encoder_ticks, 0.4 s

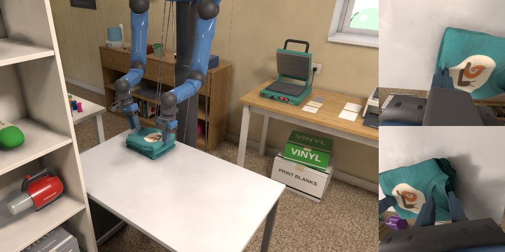R joints -20 12 85 16 -88 -149, 497 3 97, 5 32 -95, -17 -93 -32, 30. L joints 1 13 83 6 -97 -10, 515 198 79, -2 -10 -99, -17 -98 10, 3. Torso joints 786. Base. Camera 1589 833 823, -80 -38 -47, -44 90 2
1821,2186,3020,2236,1042,353,30,2055,2199,2989,2114,944,1936,3,786,0,0,2048

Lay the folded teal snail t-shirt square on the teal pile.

1814,2164,3032,2245,1066,355,30,2055,2201,2986,2113,945,1934,0,786,0,0,2048
